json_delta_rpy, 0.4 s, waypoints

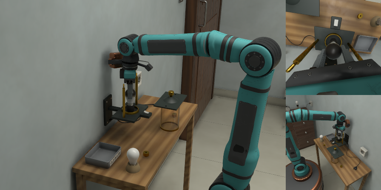R 497 -242 952, 0 0 -100, -5 100 0, 48. Camera 335 1326 1662, 6 -91 -41, -100 -7 1

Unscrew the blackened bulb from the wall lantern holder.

{"arm": {"position": {"x": -0.4, "y": -0.1, "z": 4.9}, "rotation": {"roll": 0.1, "pitch": 0.0, "yaw": 58.4}, "grip": 0.40}}
